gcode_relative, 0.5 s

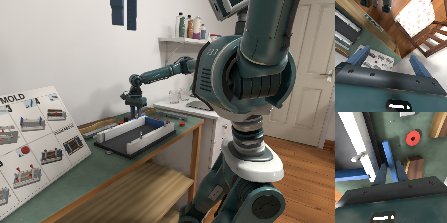R 434 -406 881, 0 0 -100, 91 -42 0, 27. L 332 252 1309, 0 0 -100, 0 100 0, 110. Base. Camera 223 721 1262, 3 -96 -28, -100 -4 4

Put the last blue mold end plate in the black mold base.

T1 G91 G1 X-0.1 Y-0.3 Z-16.3
